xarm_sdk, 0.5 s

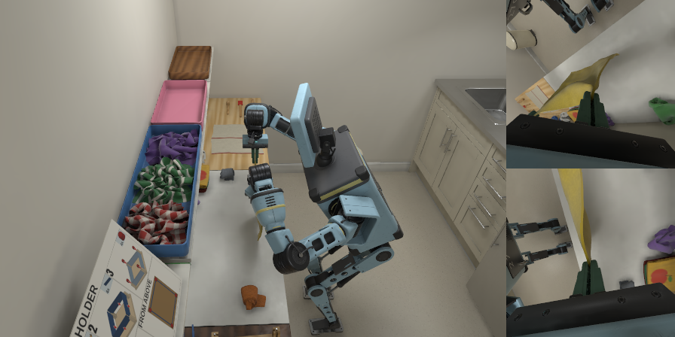R 429 -101 332, -1 15 -99, 100 -1 -1, 3. L 429 135 328, -1 -42 -91, 70 64 -31, 3. Base. Camera 518 1239 1348, -5 -78 -62, -100 5 2
right.set_servo_cartesian([429.1, -101.0, 332.1, -179.5, -8.4, 89.3])
right.set_gripper_position(20)
left.set_servo_cartesian([428.9, 134.9, 327.6, -161.4, 16.9, 137.9])
left.set_gripper_position(25)
base.move(0.0, 0.0, 0.0)

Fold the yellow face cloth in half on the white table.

right.set_servo_cartesian([429.1, -101.0, 332.1, -179.5, -8.4, 89.4])
right.set_gripper_position(33)
left.set_gripper_position(34)
base.move(-0.1, 0.1, 0.0)
